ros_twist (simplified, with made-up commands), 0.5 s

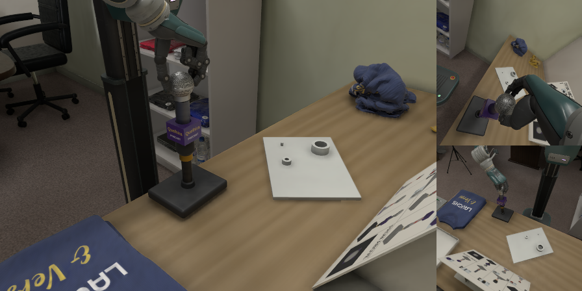R 429 -265 280, 0 0 -100, 23 97 0, 44, tips 15 13 124, 24 73 125, 6 72 126, -10 43 56, -22 41 51. Camera 884 -741 519, -53 68 -51, 80 60 -1

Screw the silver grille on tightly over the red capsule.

twist: {linear: {x: 0.000, y: -0.002, z: -0.004}, angular: {x: 0.00, y: 0.01, z: 0.30}}
gripper: {position: 0.048}
thumb: {thumb_x: -0.004, thumb_y: -0.033, thumb_z: 0.004}
index: {index_x: 0.001, index_y: 0.023, index_z: 0.004}
middle: {middle_x: 0.000, middle_y: 0.021, middle_z: 0.005}
ring: {ring_x: 0.000, ring_y: 0.000, ring_z: 0.000}
little: {little_x: 0.000, little_y: 0.000, little_z: 0.000}
